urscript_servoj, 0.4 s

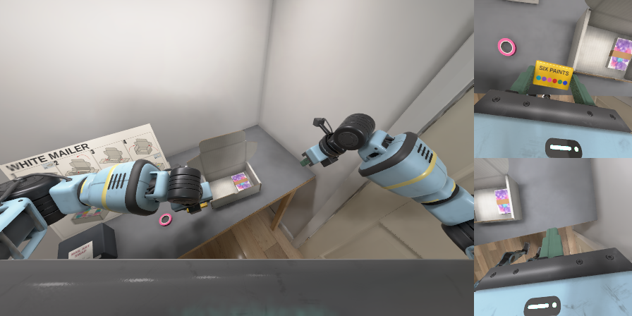R joints 62 49 -46 110 62 -86 16, 504 -247 185, 33 19 -92, 50 -86 0, 0. L joints 77 36 -87 125 49 -98 108, 380 140 116, 29 11 -95, 36 -93 0, 69. Torso joints 495. Base. Head 0 47. Camera 123 0 619, 68 0 -73, 0 -100 0
servoj([1.0739, 0.8479, -0.8058, 1.9145, 1.0753, -1.4974, 0.2857]) # right
rq_move(255) # right
servoj([1.3513, 0.6302, -1.5127, 2.1861, 0.8593, -1.7064, 1.8819]) # left
rq_move(95) # left
set_torso([0.495])
set_base([0.000, 0.000, 0.0000])
set_head([-0.0007, 0.8213])

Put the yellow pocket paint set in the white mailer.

servoj([1.0730, 0.8481, -0.8057, 1.9133, 1.0760, -1.4962, 0.2845]) # right
rq_move(254) # right
servoj([1.4065, 0.4346, -1.4741, 1.8001, 0.8909, -1.6288, 1.7224]) # left
rq_move(106) # left
set_base([0.000, 0.000, 0.0001])
